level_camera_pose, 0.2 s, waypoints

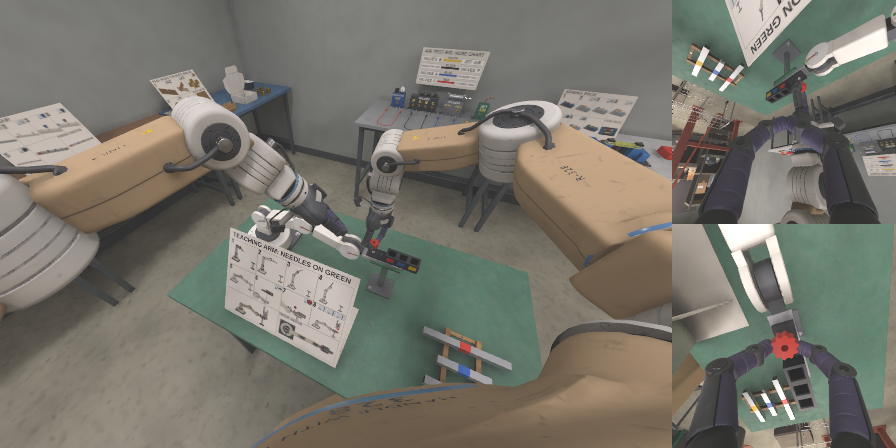R 118 535 438, 0 100 0, 71 0 71, 22, tips 0 -19 145, 0 20 146. L 12 364 343, 55 80 22, -40 3 91, 0, tips 0 8 146, 0 -1 145. Base. Camera 761, 0 72 70, 100 0 0
R530634359500600500571500571022t500500500i500500500 L503591336555580522460503591000t500500500i500500500 B500500500

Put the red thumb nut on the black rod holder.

R530638359500600500571500571008t500528486i500457474 Lt500471481i500537470
